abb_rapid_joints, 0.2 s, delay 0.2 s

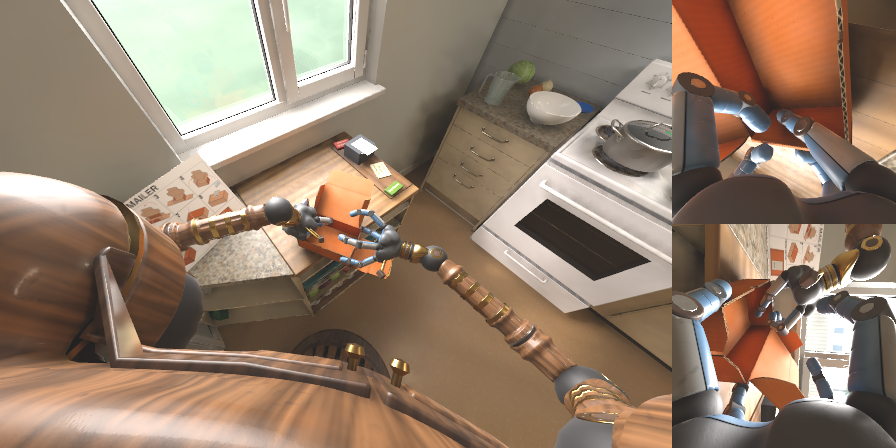R joints 71 43 -119 110 122 -30 -43, 500 93 131, 9 99 -10, 71 1 71, 150, tips 0 -100 178, 72 0 179, 0 69 179, -106 6 177. L joints 85 60 -120 132 31 -71 78, 538 258 44, 43 -12 -89, -86 -36 -37, 14, tips 0 -1 178, 34 0 132, 0 -35 132, -36 -1 133. Torso joints 445. Base. Camera 102 22 816, 52 16 -84, 30 -96 0
T_ROB_R: MoveAbsJ [70.6,43.3,-119.4,109.9,121.8,-30.3,-43.0], vmax, fine, tool0;
T_ROB_R: g_MoveTo 149.8;
T_ROB_R: Set_thumb [0.0,-100.2,177.8];
T_ROB_R: Set_index [71.9,-0.3,178.8];
T_ROB_R: Set_middle [0.0,69.2,178.8];
T_ROB_R: Set_ring [-106.2,5.7,176.8];
T_ROB_L: MoveAbsJ [84.6,59.6,-119.9,131.7,30.5,-70.6,77.9], vmax, fine, tool0;
T_ROB_L: g_MoveTo 13.6;
T_ROB_L: Set_thumb [0.0,-1.4,178.3];
T_ROB_L: Set_index [34.4,-0.3,132.0];
T_ROB_L: Set_middle [0.0,-34.6,131.8];
T_ROB_L: Set_ring [-35.6,-0.5,132.7];
Set_torso [444.8];
Set_base [0.0,0.0,0.0];

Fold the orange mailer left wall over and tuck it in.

T_ROB_R: MoveAbsJ [70.6,43.2,-119.3,109.8,122.0,-30.5,-43.1], vmax, fine, tool0;
T_ROB_R: g_MoveTo 146.0;
T_ROB_R: Set_thumb [0.0,-95.9,179.4];
T_ROB_R: Set_index [72.3,-0.3,178.8];
T_ROB_R: Set_middle [0.5,68.5,178.7];
T_ROB_R: Set_ring [-98.0,0.7,179.2];
T_ROB_L: MoveAbsJ [77.8,57.1,-120.5,132.2,20.0,-85.2,85.6], vmax, fine, tool0;
T_ROB_L: g_MoveTo 11.6;
T_ROB_L: Set_thumb [0.0,-2.8,177.0];
T_ROB_L: Set_index [34.4,-0.4,131.9];
T_ROB_L: Set_middle [0.1,-34.8,132.2];
T_ROB_L: Set_ring [-33.2,0.5,131.7];
